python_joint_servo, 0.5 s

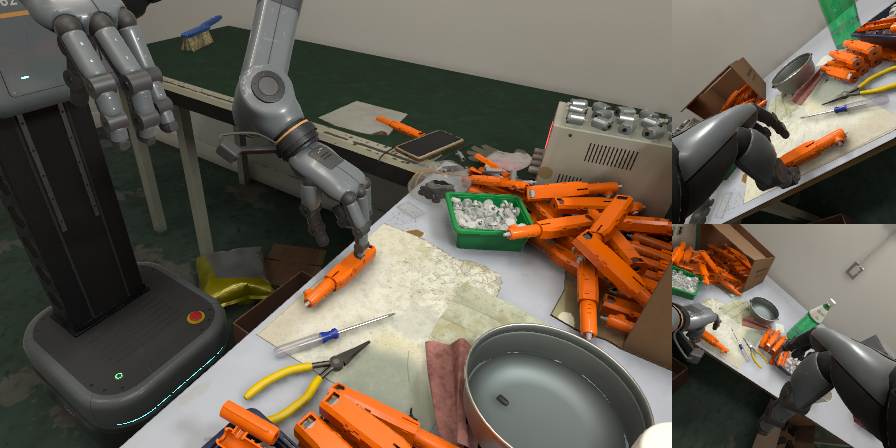R joints 60 65 -31 123 65 -98 60, 559 -175 1036, 0 0 -100, 100 0 0, 96, tips 17 -13 122, 29 106 123, 6 107 125, -18 107 121. L joints 102 41 -119 99 42 -50 115, 673 36 806, 18 0 -98, -98 -7 -18, 29, tips 17 -16 124, 27 -81 125, 6 -44 75, -13 -40 67. Torso joints 518. Camera 956 -388 1192, -46 67 -57, 82 58 2
right.servo_j([1.041, 1.136, -0.534, 2.155, 1.127, -1.712, 1.040])
right.gripper.move(0.096)
right.move_thumb(0.017, -0.013, 0.122)
right.move_index(0.029, 0.106, 0.123)
right.move_middle(0.006, 0.107, 0.125)
right.move_ring(-0.018, 0.107, 0.121)
left.servo_j([1.788, 0.723, -2.085, 1.728, 0.735, -0.870, 1.999])
left.gripper.move(0.029)
left.move_thumb(0.017, -0.016, 0.124)
left.move_index(0.027, -0.081, 0.125)
left.move_middle(0.006, -0.044, 0.075)
left.move_ring(-0.013, -0.040, 0.067)
torso.move(0.518)

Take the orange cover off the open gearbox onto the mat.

right.servo_j([1.042, 1.136, -0.533, 2.155, 1.129, -1.712, 1.040])
left.servo_j([1.816, 0.636, -2.052, 1.588, 1.077, -0.872, 1.817])
left.gripper.move(0.023)
left.move_thumb(0.017, -0.020, 0.123)
left.move_index(0.025, -0.070, 0.124)
left.move_middle(0.006, -0.044, 0.074)
left.move_ring(-0.013, -0.040, 0.065)
